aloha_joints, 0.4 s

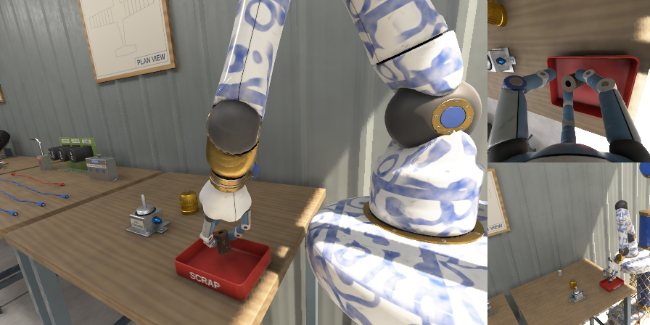R joints -20 22 18 140 -76 34 -38, 393 104 919, 38 -27 -88, -72 52 -47, 35, tips 0 -32 147, 20 10 151, -20 10 152. Torso joints 573. Base. Camera 131 444 1171, 48 -84 -25, -87 -48 -8
[-0.342, 0.378, 0.313, 2.448, -1.332, 0.596, -0.658, 0.24, 0.000, -0.032, 0.147, 0.020, 0.010, 0.151, -0.020, 0.010, 0.152, 0.573, 0.000, 0.000, 0.000]

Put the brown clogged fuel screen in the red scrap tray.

[-0.332, 0.438, 0.325, 2.440, -1.424, 0.605, -0.563, 0.14, 0.000, -0.032, 0.147, 0.014, 0.008, 0.150, -0.015, 0.009, 0.150, 0.572, 0.000, 0.000, 0.000]
